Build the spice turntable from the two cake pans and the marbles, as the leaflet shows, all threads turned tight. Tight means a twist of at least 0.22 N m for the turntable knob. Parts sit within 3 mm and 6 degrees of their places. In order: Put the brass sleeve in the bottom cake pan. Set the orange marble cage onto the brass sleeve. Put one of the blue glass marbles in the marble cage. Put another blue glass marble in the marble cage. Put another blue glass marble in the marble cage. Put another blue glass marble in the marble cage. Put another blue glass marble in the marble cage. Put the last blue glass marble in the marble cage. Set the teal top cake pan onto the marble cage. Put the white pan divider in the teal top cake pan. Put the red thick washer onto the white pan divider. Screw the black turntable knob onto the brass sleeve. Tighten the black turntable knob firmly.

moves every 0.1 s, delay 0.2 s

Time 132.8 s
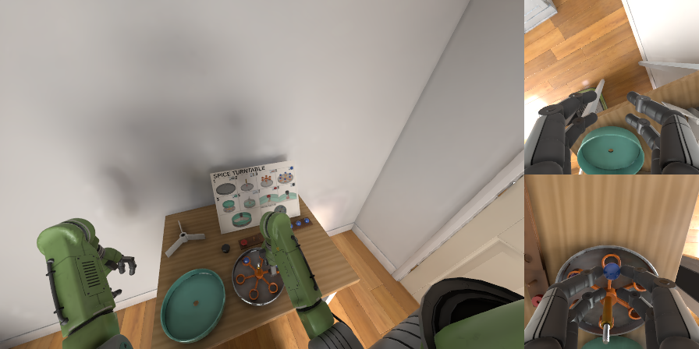C538 R511673330501600500537500407023t518481647i518520647m482515646r482483646e540633263 L382659312500600500515500599042t519529646i518471646m482471646r482529646e429617255

Rt500507498i500490497m500493498r500508498
R501501500t500508498i500489497m500491497r500509497
R501507500500501501500t500507498i500490497m500494498r500506498
R502514500t500504499i500494499m500499500r500501500
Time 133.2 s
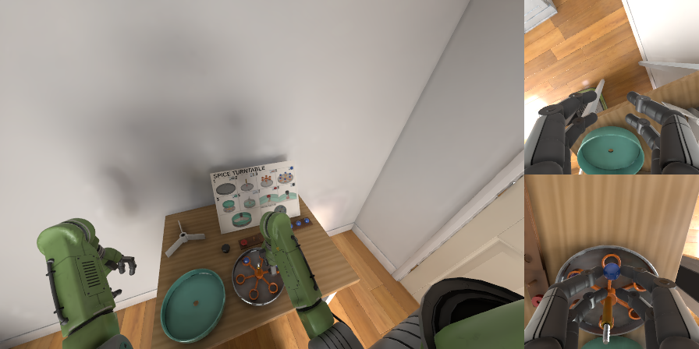C538 R511674331501600500537500407021t518482646i518519646m482510644r482489644e540633263 L382659312500600500515500599042t519529646i518471646m482471646r482529646e429617255

R502516500t500501499i500498499m500503501r500497501
R501514500501500500500t500499500i500501500m500504501r500496501
R500508499t500499500m500504501r500496501
Rt500498500i500502500m500504501r500496501
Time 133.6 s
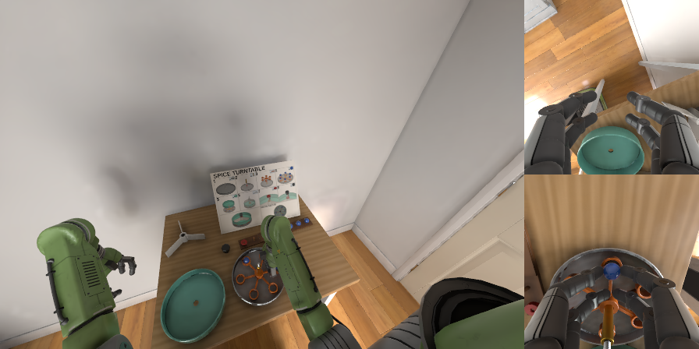C538 R511679331500600500536500407022t518482647i518520647m482509644r482490644e541636263 L382659312500600500515500599042t519529646i518471646m482471646r482529646e429617255

Rt500497500i500503500m500504500r500496500
Rt500494499i500507500m500509500r500492500
Rt500494500i500509500m500511501r500490501
Ri500505500m500510501r500491501
